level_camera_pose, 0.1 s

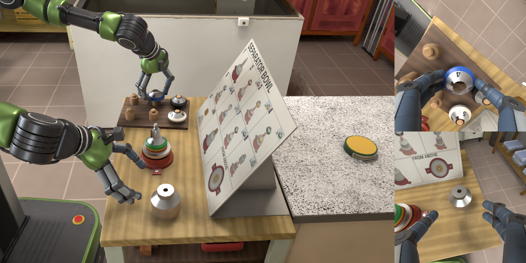R -112 557 534, 68 73 -3, -5 0 -100, 81, tips 0 -50 145, 12 49 146, -12 49 146. L -109 598 960, 0 100 0, 80 0 59, 52, tips 0 34 145, 12 -34 147, -12 -35 146. Base. Camera 651, 3 61 79, 100 -4 0
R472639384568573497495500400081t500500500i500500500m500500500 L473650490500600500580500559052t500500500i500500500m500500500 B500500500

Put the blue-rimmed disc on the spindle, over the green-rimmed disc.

L474640480500600500582500557037t500488498i500512498m500512498
